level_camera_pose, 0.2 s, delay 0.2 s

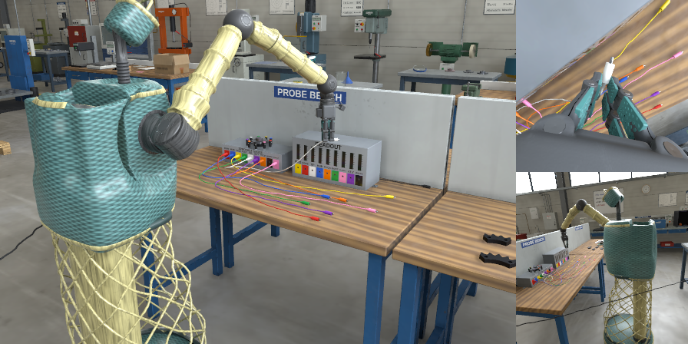R 300 531 2042, 4 100 -4, 6 -4 -100, 13. Base. Camera 774, -1 32 95, 100 2 0
R575633760504600496506496400013 B500500500

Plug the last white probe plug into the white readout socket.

R561633768504600498535497406000
